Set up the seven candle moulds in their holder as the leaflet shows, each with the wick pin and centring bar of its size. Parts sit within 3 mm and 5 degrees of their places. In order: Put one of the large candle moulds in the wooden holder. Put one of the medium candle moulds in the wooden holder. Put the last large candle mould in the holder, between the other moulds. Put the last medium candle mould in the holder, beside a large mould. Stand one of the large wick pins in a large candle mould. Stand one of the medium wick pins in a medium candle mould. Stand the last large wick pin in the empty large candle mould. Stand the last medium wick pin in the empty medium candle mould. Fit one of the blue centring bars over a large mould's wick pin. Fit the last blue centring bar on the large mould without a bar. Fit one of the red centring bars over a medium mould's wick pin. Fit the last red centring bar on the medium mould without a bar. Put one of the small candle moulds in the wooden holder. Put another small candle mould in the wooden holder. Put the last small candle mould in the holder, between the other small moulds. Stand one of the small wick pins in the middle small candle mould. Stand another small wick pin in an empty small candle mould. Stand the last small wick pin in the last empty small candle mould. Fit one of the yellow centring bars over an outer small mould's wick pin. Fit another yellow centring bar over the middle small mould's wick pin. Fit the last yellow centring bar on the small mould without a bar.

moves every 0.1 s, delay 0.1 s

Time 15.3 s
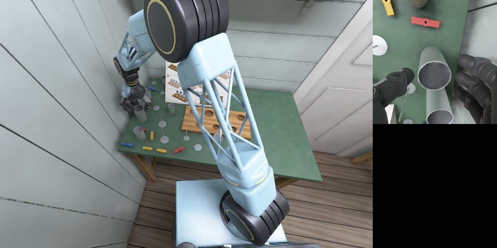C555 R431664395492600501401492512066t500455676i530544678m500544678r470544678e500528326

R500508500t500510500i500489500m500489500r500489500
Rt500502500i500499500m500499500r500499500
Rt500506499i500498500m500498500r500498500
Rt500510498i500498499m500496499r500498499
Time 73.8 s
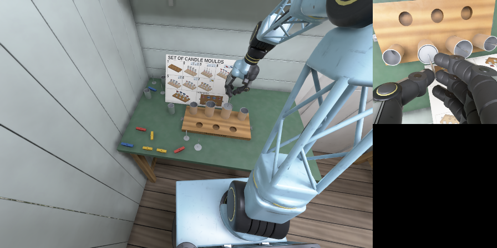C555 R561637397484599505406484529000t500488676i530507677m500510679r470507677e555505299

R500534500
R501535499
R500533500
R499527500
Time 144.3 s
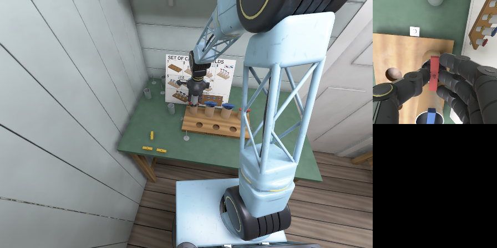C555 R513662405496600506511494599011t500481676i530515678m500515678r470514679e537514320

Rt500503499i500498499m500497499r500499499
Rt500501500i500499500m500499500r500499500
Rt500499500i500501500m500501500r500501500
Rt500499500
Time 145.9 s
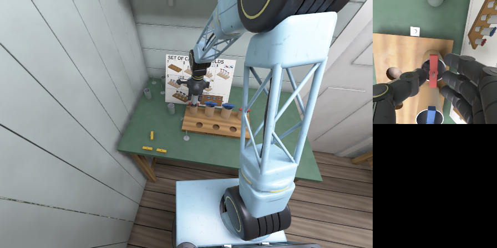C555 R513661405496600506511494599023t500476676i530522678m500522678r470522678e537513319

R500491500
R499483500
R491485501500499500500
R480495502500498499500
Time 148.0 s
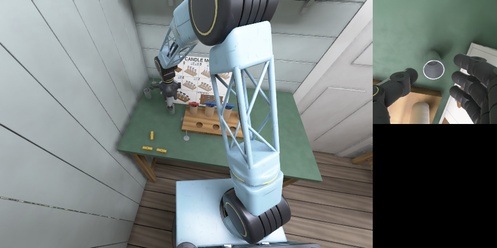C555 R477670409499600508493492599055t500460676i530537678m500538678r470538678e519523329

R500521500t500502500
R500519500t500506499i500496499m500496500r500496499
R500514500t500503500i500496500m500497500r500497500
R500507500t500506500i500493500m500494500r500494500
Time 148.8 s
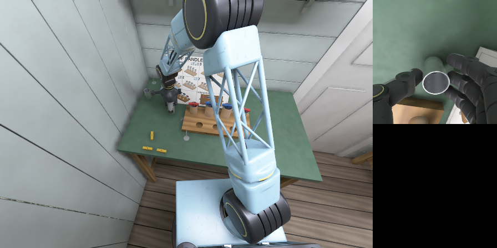C555 R477678410499600508493492599037t500469676i530527678m500529678r470526678e517527334

Rt500505499i500498499m500498499r500500499
R501499499t500510497i500496498m500495498r500498499
R502491497t500514496i500495498m500492498r500496498
R504482492m500491498r500496499
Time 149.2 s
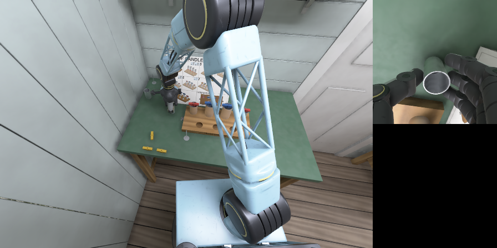C555 R477678409499600508493492599035t500471675i530523677m500530678r470525677e517526333

R510478480500498500500i500496499m500489497r500496499
R517480467500497500500i500497500m500486497r500497500
R525483455500496499500
R531486450499495499500r500498500
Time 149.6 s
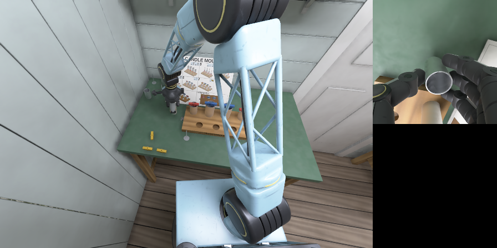C555 R482670399499600509490491599034t500474675i530519676m500531679r470520676e521519325

R541488455499494500500i500499500m500485497
R551489465499494500500
R557491477499494500500
R557493487499495499500
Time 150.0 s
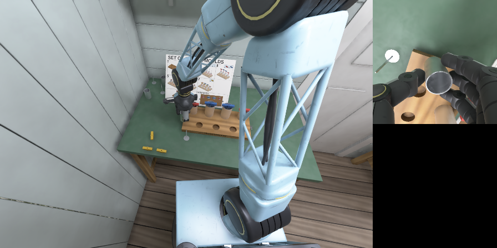C555 R500665382498600509481491598034t500474675i530518676m500531679r470519676e532510309

R550499494499496499500
R539504497499497499500
R523510499
R510513500
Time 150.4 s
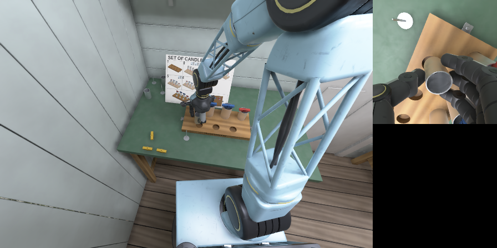C555 R520666379498600508476492597034t500474675i530518676m500531679r470519676e542507305

R503510499
R501504500500500500500
hold
Rt500510498i500499500m500484496r500499500
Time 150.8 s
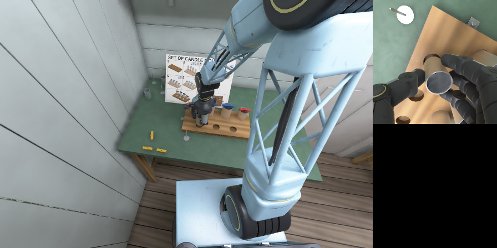C555 R521668379498600508476492597034t500474675i530518676m500531679r470519676e542508307

R499500500501500500500
R500505497503500501500
R500510495505500501500
R500511496504500501500t500509497m500487496
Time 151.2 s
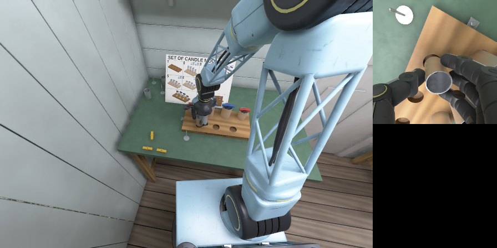C555 R521671378497599511476488596034t500474676i530517676m500531679r470518676e541508307

R500510498t500507498i500501501m500487497r500501501
R500511500t500506499m500488497
R500512500t500505499i500502501r500502501
R500508500t500505499m500489497
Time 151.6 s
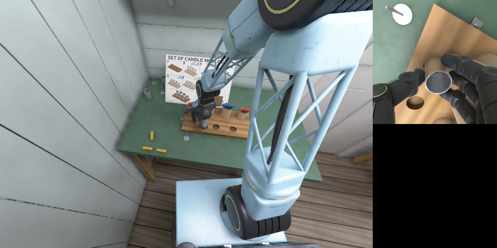C555 R520675378497599513476487596035t500473676i530518677m500531679r470519677e541508309

Rt500504499i500502500r500502500
Rt500503499m500490497
Rm500491498r500502500
Rt500502499m500493498r500501500
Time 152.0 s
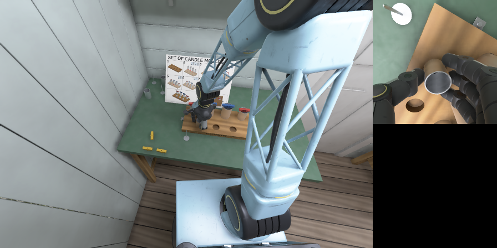C555 R521676378497599513476487596035t500472676i530519677m500530679r470521677e540509311

Rt500501500m500498500r500499500
Rt500501500m500501500r500499500
Rt500499500r500501500
Ri500501500m500501500
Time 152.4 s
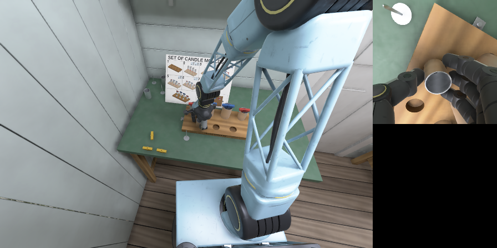C555 R521676378497599513476487596037t500472676i530520677m500532679r470521677e540509311

Ri500502500m500501500r500502500
Rt500497500i500504500m500503500r500503500
Rt500494500i500509501m500506500r500509501
Rt500492500i500513501m500507499r500512501
Rm500503499
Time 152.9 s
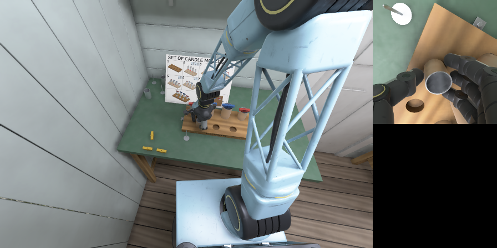C555 R521676378497599513476487596045t500468676i530525678m500536679r470526678e540509311

Rm500500499
Ri500503500m500498500r500503500
Rm500497500
Ri500501500
hold
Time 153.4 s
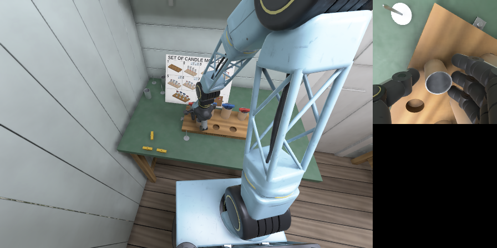C555 R521676378497599513476487596051t500463676i530534678m500537678r470535678e540509311

hold
R500490500
R498478500t500499500i500502500m500501500r500501500
R491471503t500497500i500504500m500503500r500504500
R481471508500499501500
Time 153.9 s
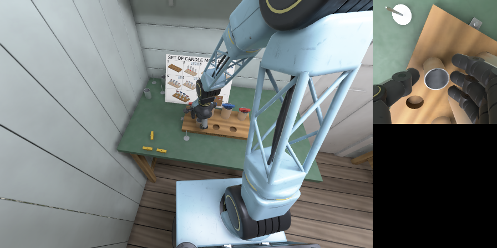C555 R520670378497599513476486596050t500462676i530535678m500536678r470535678e541507305

R465477515499498502500
R452484519499498503500r500501500
R443492523499497503500
R442497524499497503500
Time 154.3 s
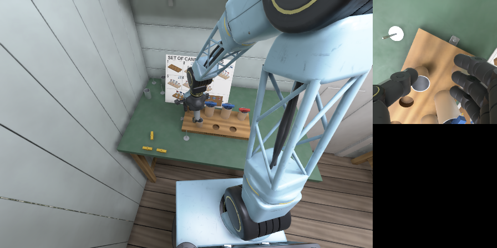C555 R504661385494599512474487596055t500460676i530538678m500538678r470538678e537508306

R443500526499497503500
R444501528499497504500
R445501532499497504500
R448501534499497505500
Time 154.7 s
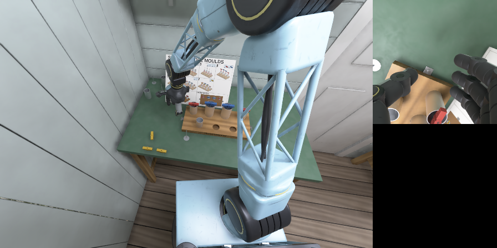C555 R483661394490599510471487595055t500460676i530538678m500538678r470538678e531512315

R450501538499496505500
R454501542499497504500
R457501546499497504500
R459501548499497504500
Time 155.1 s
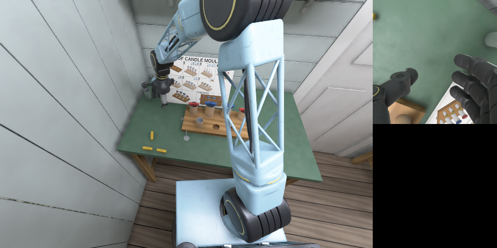C555 R461661410485599507467488594055t500460676i530538678m500538678r470538678e523522330

R462502549499497504500
R463503550500498504500
R466506547500498503500
R470508541500498503500
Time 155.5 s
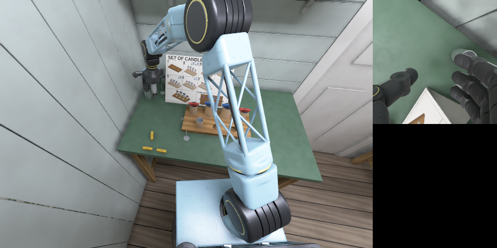C555 R442662433480598503463489592055t500460676i530538678m500538678r470538678e514541349

R479511529
R488512518
R495507508
R499502503501500501500
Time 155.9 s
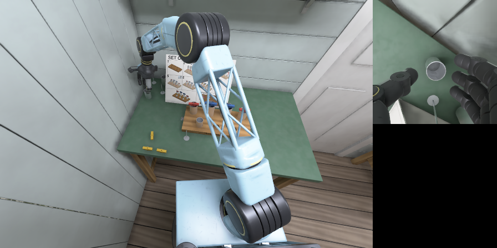C555 R435666443478598502462489592055t500460676i530538678m500538678r470538678e510550356

hold
hold
R501508500t500502500i500498500m500498500r500498500
R501515501t500503500i500499500r500499500
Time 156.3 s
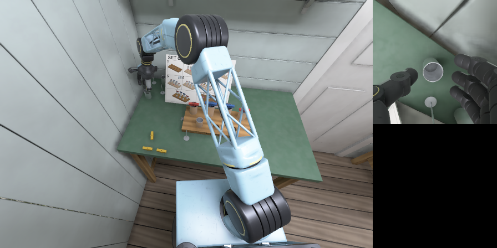C555 R434667444477597503462488592055t500460676i530538678m500538678r470538678e510551357

R501521501t500507498i500497499m500496499r500497499
R501521500t500503500i500497500m500497500r500498500
R500518500t500505500i500494500m500494500r500494500
R500514500t500506500i500492500m500492500r500492500
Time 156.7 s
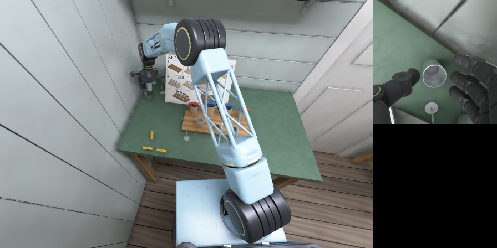C555 R434675444477597503462489592048t500464675i530536678m500535678r470536678e510554359

R500508500t500509500i500490500m500490500r500489500
Rt500505500i500495500m500495500r500496500
Rt500499500i500496500m500501500r500496500
Rt500502499i500499500m500497499r500500501
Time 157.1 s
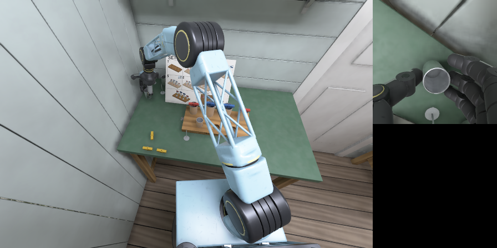C555 R434679444477597503462488592037t500469676i530527678m500529679r470527678e509556360

Rt500508497i500498499m500494498r500497499
Rt500513496i500496499m500492498r500495499
R500498500t500514496i500495499m500491498r500494498
R501490499m500490498
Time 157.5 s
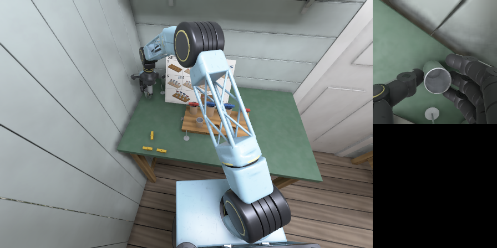C555 R434679444477597503462488592035t500472675i530524677m500530678r470524677e509556360

R503479498i500497499m500487497r500497499
R510467493i500497499m500485496
R518461486r500498500
R530461475
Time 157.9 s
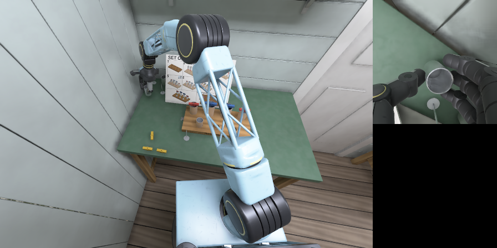C555 R437669442477597503462488592035t500474675i530520676m500532679r470520676e512551356

R540466467
R547475462
R550482460
R551489458
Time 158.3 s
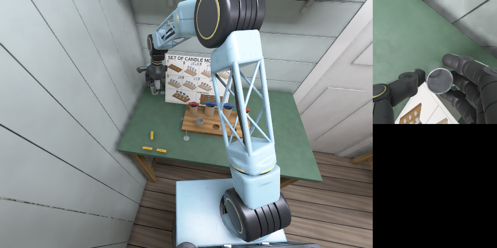C555 R454656428477597504462487592034t500474675i530519676m500532679r470519676e523533344

R552492458
R553494460
R554494462
R555494463
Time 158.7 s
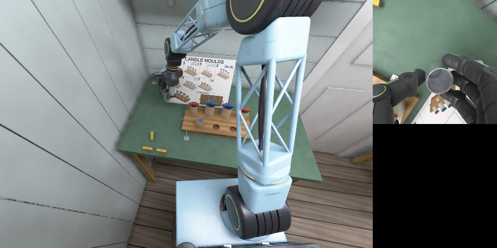C555 R478652409477597504462487592034t500474675i530519676m500532679r470519676e539516325

R557494465
R558494467
R559494469
R560494471
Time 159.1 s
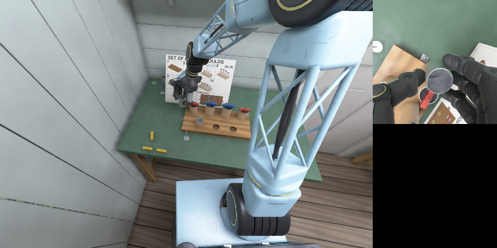C555 R499650397477597504462487592034t500474675i530519676m500532679r470519676e547510313

R561494473
R562494475
R563494477
R564495480t500509498m500484496
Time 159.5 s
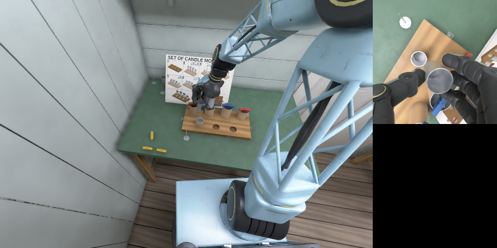C555 R524648386476597504462487592034t500474675i530519676m500532679r470519676e553505299

R564497481
R564502481
R563509481
R558520483
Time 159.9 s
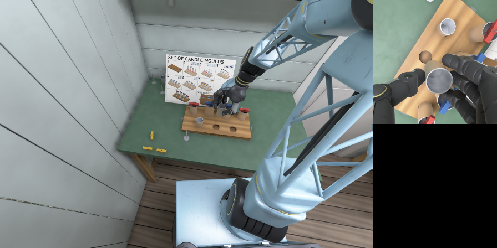C555 R554648377476597504462487592034t500473675i530519676m500531679r470519676e558503290

R550530485
R536538490
R522540494
R510534498
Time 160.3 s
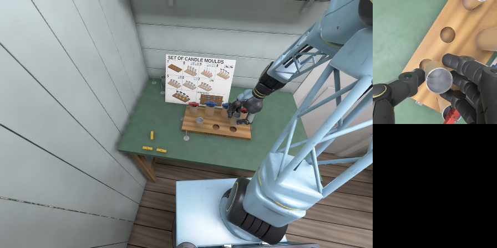C555 R569660372476597503462488592034t500473675i530519676m500531679r470519676e564505296

R504523499
R501512499
R499504500
hold
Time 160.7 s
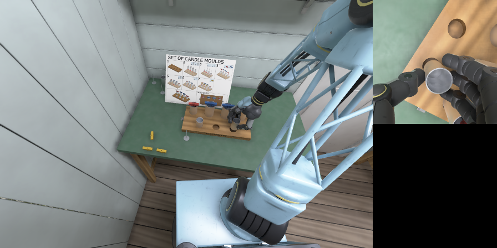C555 R570669371476597503462488592034t500473675i530519676m500531679r470519676e569508304

R500499500
hold
Rt500510497i500499500m500483495r500499500
R500503499501500500500
R500508496502500500500
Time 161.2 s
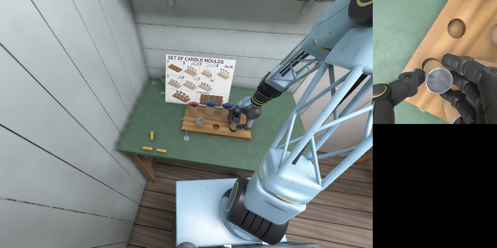C555 R570669372477597503462488592034t500473675i530519676m500531679r470519676e569508304

R500511495
R500510498
R500510500
R500512500
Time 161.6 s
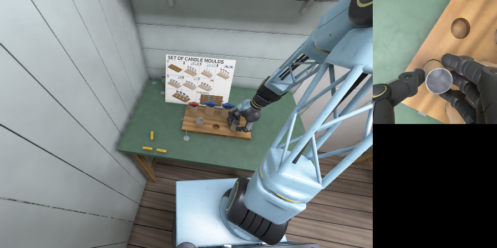C555 R570673370477597505462487592034t500473675i530519676m500531679r470518676e572509307

R500510500
R500505500
hold
hold
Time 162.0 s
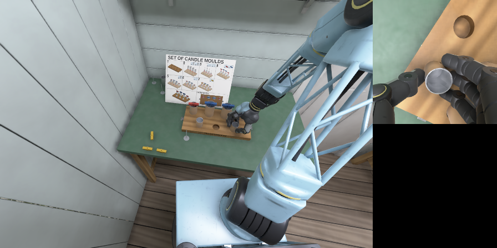C555 R570676370477597504462487592034t500473675i530519676m500531679r470518676e573510309

R500501500500500501500t500508498m500487497
Rt500503499m500496499
Rt500499500m500501500
Ri500501500r500501500
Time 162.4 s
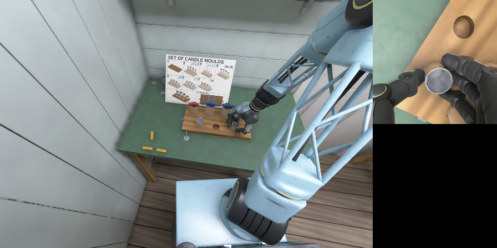C555 R570676370476597505462486592035t500473675i530519676m500531679r470518676e573510309

Rt500499500i500502500r500502500
Rt500499500m500501500
Rt500497500i500504500m500503500r500504500
Rt500492500i500510501m500506500r500510501
Rt500490500i500513501m500506499r500513501
Rt500493500i500511501m500503499r500511501
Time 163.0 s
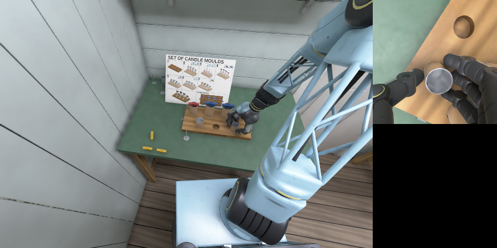C555 R570677370476597505462486592043t500469675i530523676m500535679r470523676e573511309

Rt500497500i500507501m500499499r500507501
Rr500504501
Ri500502501m500497500
hold
hold
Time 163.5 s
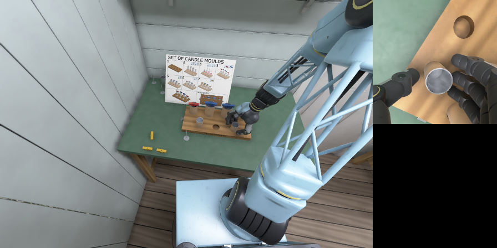C555 R570677370476597505462486592050t500463676i530535678m500536678r470534678e573511309

R501488500
R501475500t500498500i500502500m500502500r500503500
R501460501t500496500i500504500m500503500r500504500
R501450503500501499500
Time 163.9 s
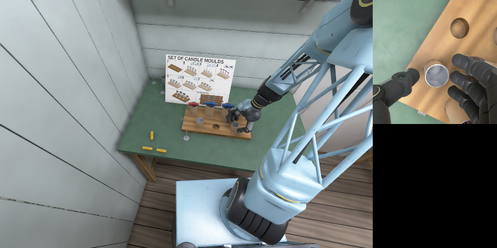C555 R571667371476597505462486592052t500462676i530536678m500537678r470536678e569507301

R497446505501502499500
R490450506501503498500
R481467510
R472485514500502499500
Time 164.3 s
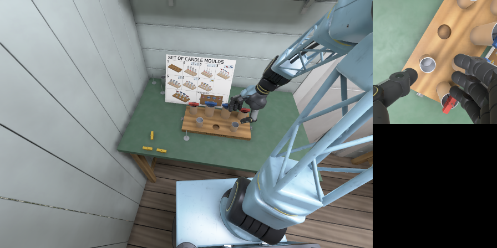C555 R567647374479597507465485593055t500459676i530538678m500538678r470538678e559502287

R460498519501503499500
R450502522501504498500
R443503525501504498500
R441504527502504498500
